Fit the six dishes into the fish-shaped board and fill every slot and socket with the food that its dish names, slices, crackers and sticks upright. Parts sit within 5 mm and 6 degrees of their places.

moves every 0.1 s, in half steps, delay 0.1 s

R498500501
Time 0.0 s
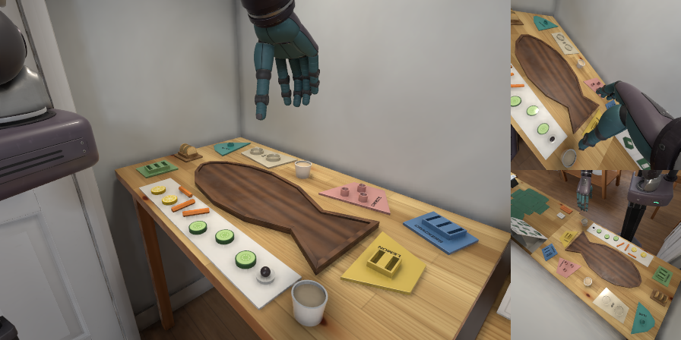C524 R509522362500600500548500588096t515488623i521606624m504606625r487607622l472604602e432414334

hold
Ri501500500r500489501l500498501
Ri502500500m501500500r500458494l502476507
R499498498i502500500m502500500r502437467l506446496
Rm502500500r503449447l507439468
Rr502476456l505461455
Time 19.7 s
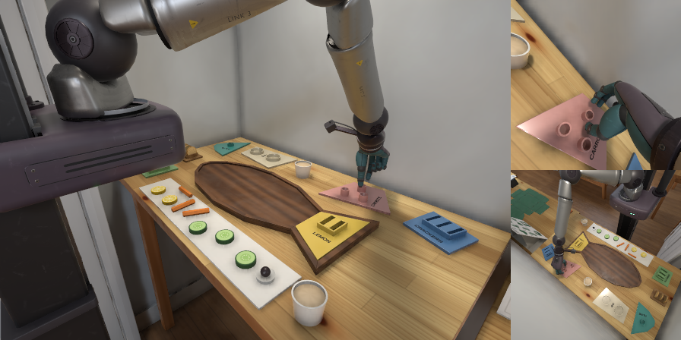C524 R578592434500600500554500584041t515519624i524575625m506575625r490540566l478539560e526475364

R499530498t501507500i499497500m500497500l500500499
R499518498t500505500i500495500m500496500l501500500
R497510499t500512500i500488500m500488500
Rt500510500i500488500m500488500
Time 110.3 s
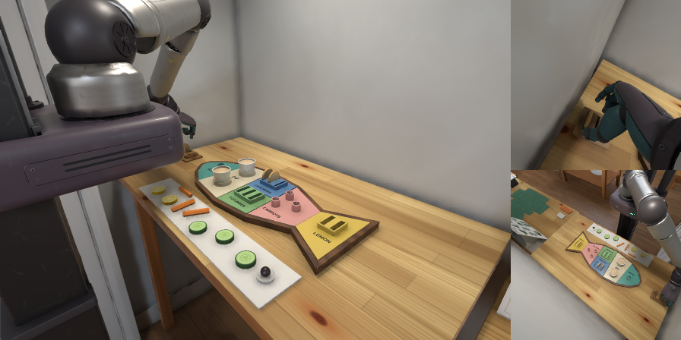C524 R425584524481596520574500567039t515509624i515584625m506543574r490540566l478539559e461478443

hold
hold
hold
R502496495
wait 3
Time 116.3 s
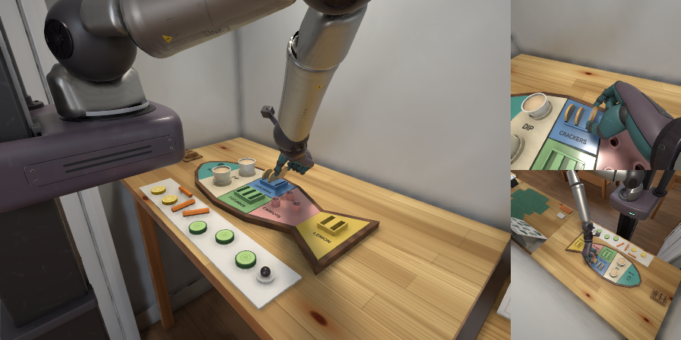C524 R520583434463582544576499565019t514522624i515569625m506544564r490543556l478542551e521481329

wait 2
R496498501
Rt501508499
R496500501
hold
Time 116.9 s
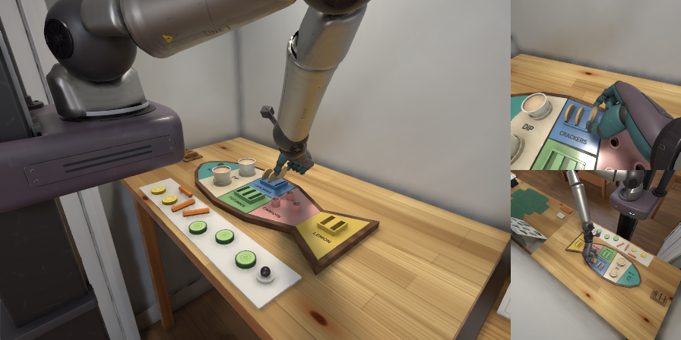C524 R520583434464582544576499565019t514522624i515569625m506544564r490543556l478542551e522480329

hold
R497512499501500504500
R498522501504500505500
R498526501
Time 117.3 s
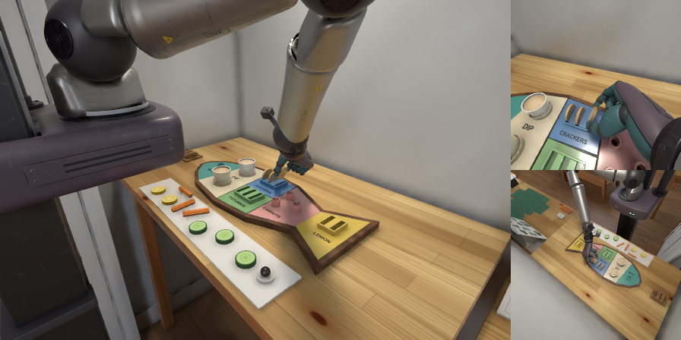C524 R519584434463582544576500565019t514522624i515569625m506544564r490543556l478542551e522481329

R499520498
R501512496
R501506496497500499500
R496504499491500493500
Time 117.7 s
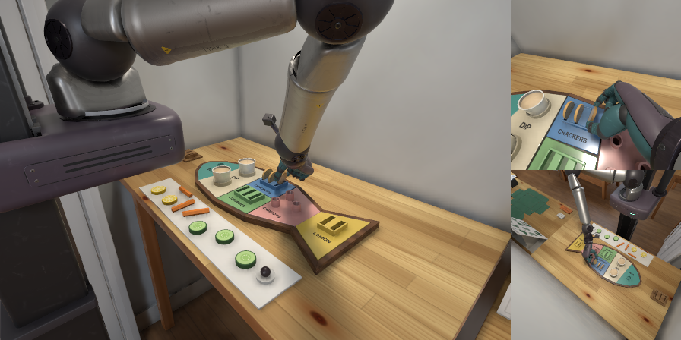C524 R520587434462581545576500565019t514522624i515569625m506544564r490543556l478542551e522487327

R491502505482500485500
R487504511473500478500
R488504515470500475500
R488506515469500473500
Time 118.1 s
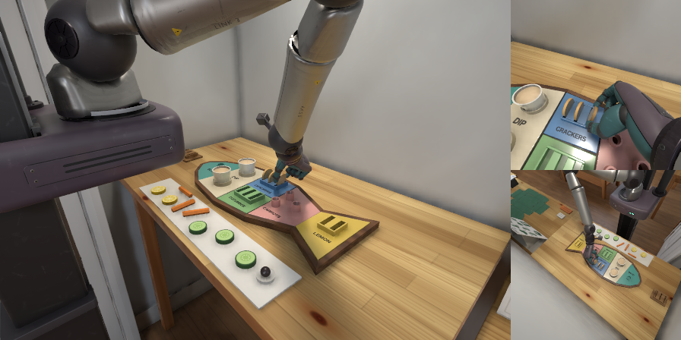C524 R519589435469588536576501565019t515522624i515569625m506544564r490543556l478542551e524478339

R490508512472500474500
R492506507481500481500
R496502501
hold
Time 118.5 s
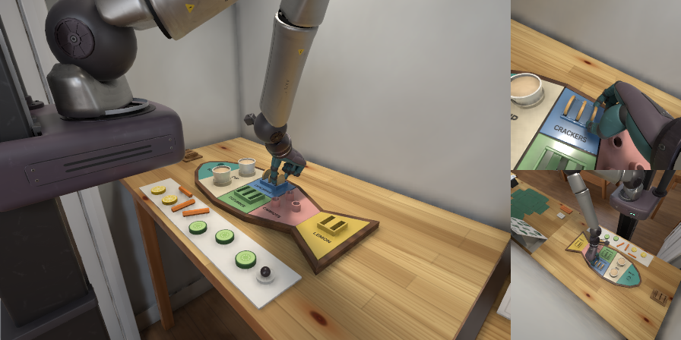C524 R518590437481595523576500565019t515522624i515569625m506544564r490543556l478542551e523464365

hold
hold
hold
hold
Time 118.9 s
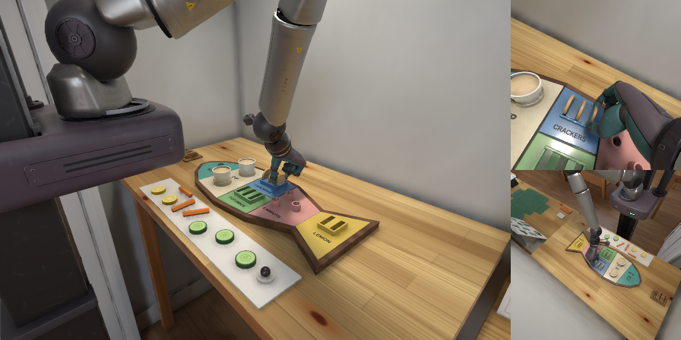C524 R518590436482596522576500565019t515522624i515569625m506544564r490543556l478542551e522464367

R497498499t501504499i501496499
Rt500499500i500499500
R497496499t500498500i500502500
R498494501t500496500i500504500
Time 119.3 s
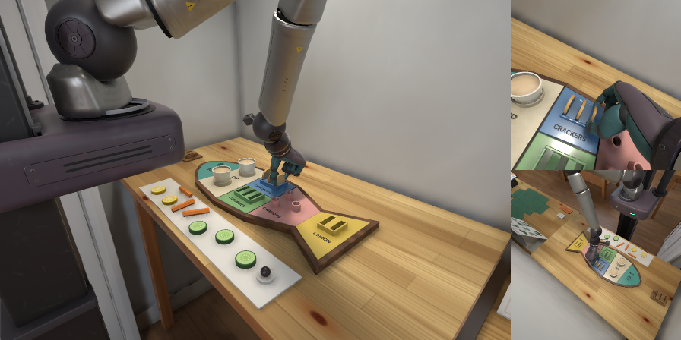C524 R518590436482596522576500565021t515521624i515569625m506544564r490543556l478542551e522463367

R500488500t500490500i500512500m500499503r500499502l500499501
R499480498t500486500i500516500m500499506r500498504l500500503
R499466498t500490500i500512500m500500506r500499503l500499504
R497450499m500500506r500499507
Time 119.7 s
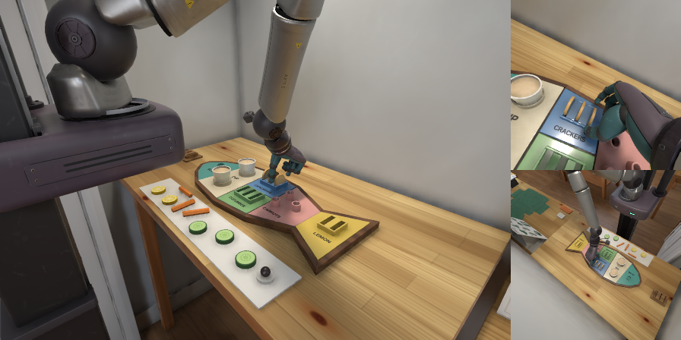C524 R518588436482596522576500565038t515510624i515583625m506543568r490541559l478541553e522462367

R497444499m500500504r500499505l501498505
R497448499m500500503r500499505l501498503
R499464498m500500502l501499503
hold
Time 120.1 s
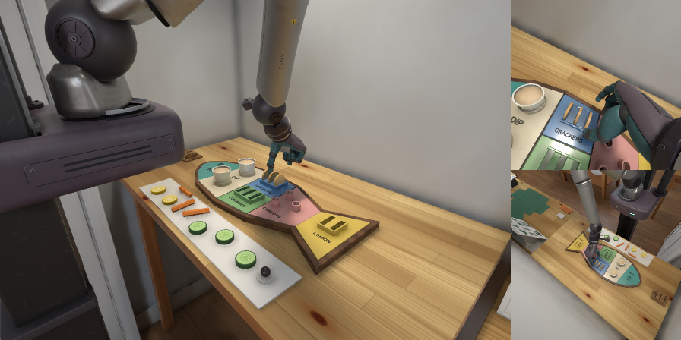C524 R518579436482596522576500565042t515507624i515586625m506543573r490540565l479539558e517453366

Rl500500501
Rl500500501
hold
hold
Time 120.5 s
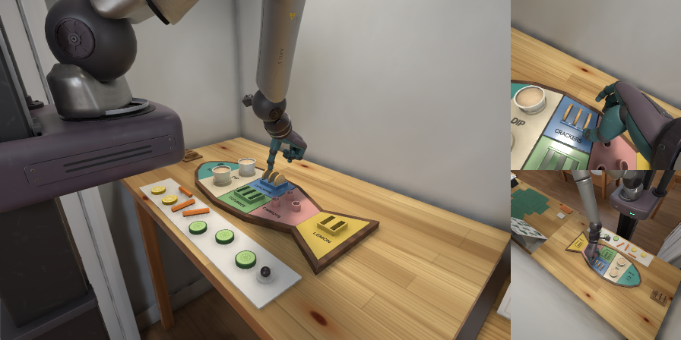C524 R518578436482596522576500565042t515507624i515586625m506543574r490540566l479539559e516451366

B498500500
B490500500
B477500499
B462499498
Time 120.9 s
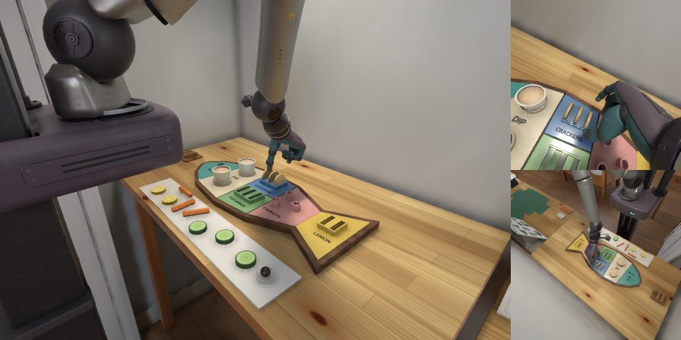C524 R516578435482596521576500565042t515507624i515586625m506543574r490540566l479539560e515451365

B450499498
B443499498
B439499498
B439498498
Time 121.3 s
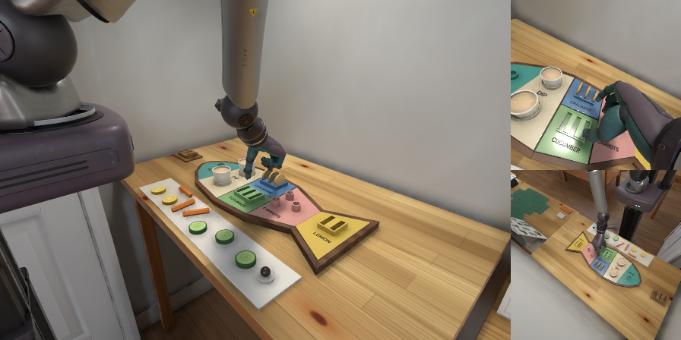C524 R500578420482596522577500564042t515507624i515586625m506543574r490540566l479539560e500451351

B443498498
B451499498
B462500498
B475500499
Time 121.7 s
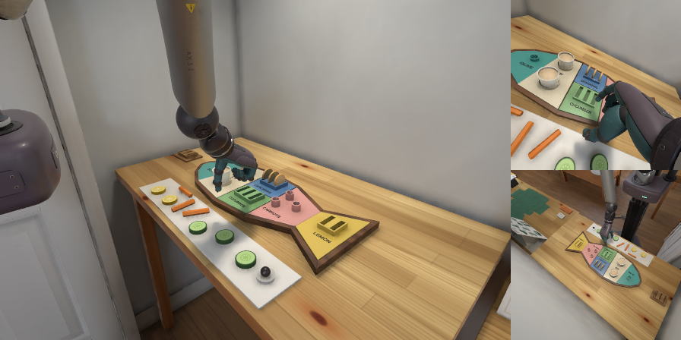C524 R483578404482596522577500564042t515507624i515586625m506543574r490540566l479539560e482451335

B489500500
hold
hold
hold
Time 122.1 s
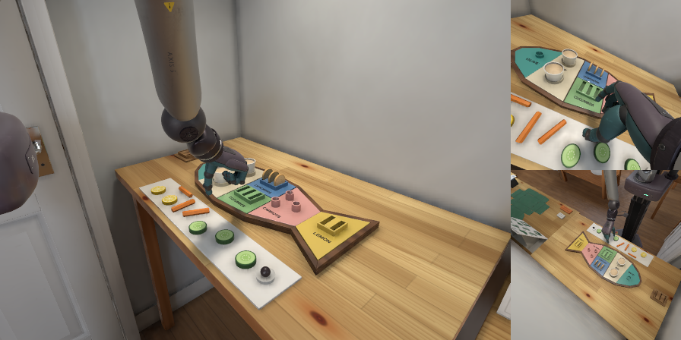C524 R480578401482596522577500564042t515507624i515586625m506543574r490540566l479539560e477451330

hold
hold
R490500495494498494500t500503500i500497500 B500500500
R485502495485494486500t500507500i500492500m500500498r500500498l500500498
